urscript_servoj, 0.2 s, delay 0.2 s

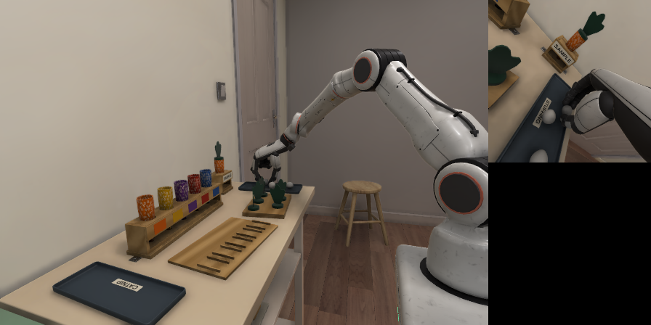R joints 46 41 76 39 41 -100, 677 -479 790, 14 -19 -97, 99 10 12, 22, tips 22 44 177, 34 88 178, 9 88 178, -14 57 94, -30 56 84. Torso joints 356. Base. Camera 227 621 1103, 44 -88 -19, -90 -44 -4
servoj([0.7979, 0.7231, 1.3221, 0.6848, 0.7119, -1.7521])
rq_move(213)
set_thumb([0.022, 0.044, 0.177])
set_index([0.034, 0.088, 0.178])
set_middle([0.009, 0.088, 0.178])
set_ring([-0.014, 0.057, 0.094])
set_little([-0.030, 0.056, 0.084])
set_torso([0.356])
set_base([0.000, 0.000, 0.0000])

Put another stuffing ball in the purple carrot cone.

servoj([0.7970, 0.7116, 1.3272, 0.6771, 0.7157, -1.7445])
rq_move(226)
set_thumb([0.021, 0.048, 0.176])
set_index([0.034, 0.084, 0.177])
set_middle([0.009, 0.085, 0.177])
set_ring([-0.014, 0.057, 0.090])
set_little([-0.030, 0.056, 0.081])
